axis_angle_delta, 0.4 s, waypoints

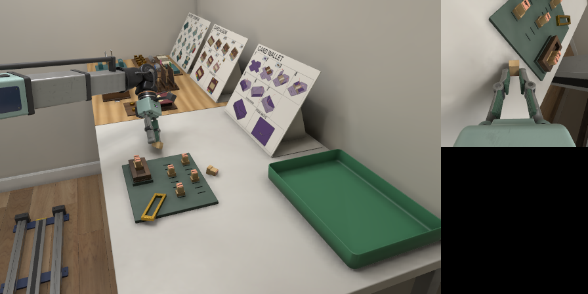R 279 -591 845, -69 6 -72, -55 61 57, 18. Base. Camera -765 -445 1367, 83 -30 -47, -35 -94 -2

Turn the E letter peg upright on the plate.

position: -0.1 0.3 0.3; rotation: 0.66 0.13 0.74 50.5; gripper: 0.9
